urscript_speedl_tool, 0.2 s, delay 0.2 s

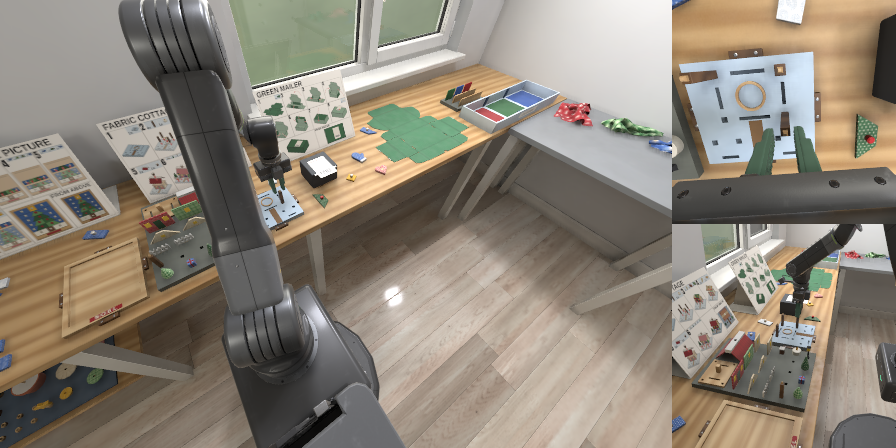R -208 609 622, -1 100 0, 84 1 55, 22. Base. Camera 706, 0 80 60, 100 0 0

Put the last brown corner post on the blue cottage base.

speedl(in_tool([-0.018, -0.235, -0.040, 0.00, 0.00, 0.00]), a=5)
rq_move(190)
set_base([0.000, 0.000, 0.00])
